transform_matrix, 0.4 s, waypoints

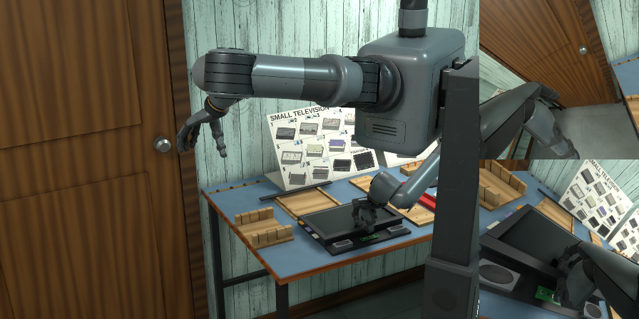R 228 -186 32, -3 1 -100, 74 -67 -3, 3, tips 14 34 104, 25 63 107, 6 45 64, -14 43 57. L 527 200 386, 0 1 -100, -100 0 0, 96, tips 17 13 122, 29 -106 123, 6 -107 125, -18 -107 121. Base. Camera -432 1309 968, 56 -73 -39, -81 -59 -5
right matrix: 0.674 0.738 -0.031 0.228 0.739 -0.674 0.008 -0.186 -0.015 -0.029 -0.999 0.032; gripper: 0.003; thumb: 0.014 0.034 0.104; index: 0.025 0.063 0.107; middle: 0.006 0.045 0.064; ring: -0.014 0.043 0.057
left matrix: -0.001 -1.000 0.003 0.527 -1.000 0.001 0.006 0.200 -0.006 -0.003 -1.000 0.386; gripper: 0.096; thumb: 0.017 0.013 0.122; index: 0.029 -0.106 0.123; middle: 0.006 -0.107 0.125; ring: -0.018 -0.107 0.121
base: 0.000 0.000 0.000

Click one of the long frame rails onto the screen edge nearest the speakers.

right matrix: 0.671 0.740 -0.048 0.226 0.741 -0.672 0.008 -0.187 -0.026 -0.041 -0.999 0.034; gripper: 0.000; thumb: 0.021 0.056 0.094; index: 0.023 0.042 0.096; ring: -0.013 0.043 0.057
left matrix: -0.001 -1.000 0.001 0.529 -1.000 0.001 0.008 0.199 -0.008 -0.001 -1.000 0.386
base: 0.000 0.000 0.001
